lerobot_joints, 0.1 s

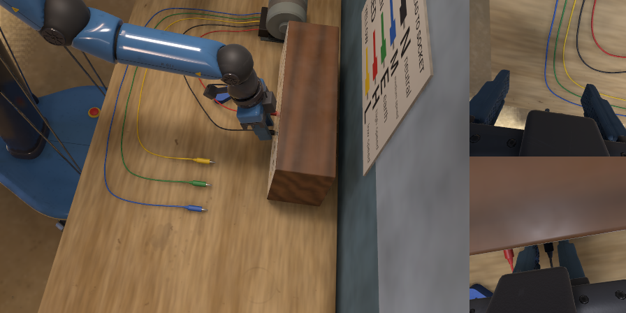R joints 2 33 54 0 -65 -2, 706 -240 63, 37 -1 -93, -2 -100 0, 27. L joints -9 9 106 0 -115 9, 474 156 132, 0 0 -100, 0 -100 0, 94. Torso joints 793. Camera 651 -814 966, -1 48 -88, 99 11 5
{"right_j1.pos": 2.4, "right_j2.pos": 32.9, "right_j3.pos": 54.2, "right_j4.pos": 0.4, "right_j5.pos": -65.1, "right_j6.pos": -1.7, "right_grip.pos": 28, "left_j1.pos": -8.6, "left_j2.pos": 9.3, "left_j3.pos": 105.6, "left_j4.pos": 0.0, "left_j5.pos": -114.9, "left_j6.pos": 8.6, "left_grip.pos": 100, "t1.pos": 793.1}

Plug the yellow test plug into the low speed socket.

{"right_j1.pos": 2.5, "right_j2.pos": 31.7, "right_j3.pos": 56.9, "right_j4.pos": 0.5, "right_j5.pos": -66.6, "right_j6.pos": -1.8, "right_grip.pos": 28, "left_j1.pos": -8.6, "left_j2.pos": 9.3, "left_j3.pos": 105.5, "left_j4.pos": 0.0, "left_j5.pos": -114.8, "left_j6.pos": 8.6, "left_grip.pos": 100, "t1.pos": 793.0}
